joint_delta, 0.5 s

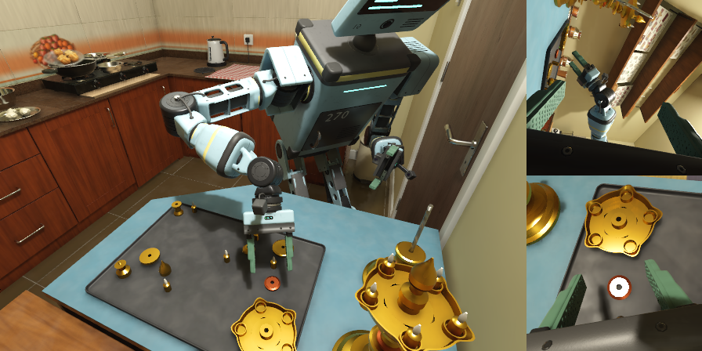R joints 80 86 -67 120 -138 57 69, 508 -479 77, 61 -20 -77, -33 -95 -1, 70. L joints 9 10 -31 130 -103 25 -154, 348 -37 122, 53 -82 21, 2 26 96, 110. Torso joints 379. Base. Camera 858 -633 578, -77 31 -56, 38 93 -1

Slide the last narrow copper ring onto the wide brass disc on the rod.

R446463475466412463561487 B500500500
